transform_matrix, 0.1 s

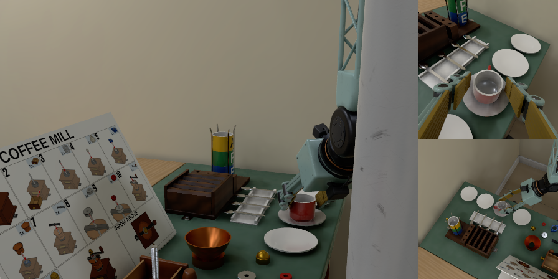R 811 157 53, 73 18 -65, 24 -97 0, 76. Base. Camera -204 278 454, 96 9 -25, 9 -100 -1
matrix: 0.635 0.245 0.733 0.811 0.162 -0.970 0.184 0.157 0.756 0.002 -0.655 0.053; gripper: 0.076
base: 0.000 0.000 0.000

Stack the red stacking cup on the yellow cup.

matrix: 0.635 0.244 0.733 0.811 0.161 -0.970 0.183 0.157 0.755 0.002 -0.655 0.045
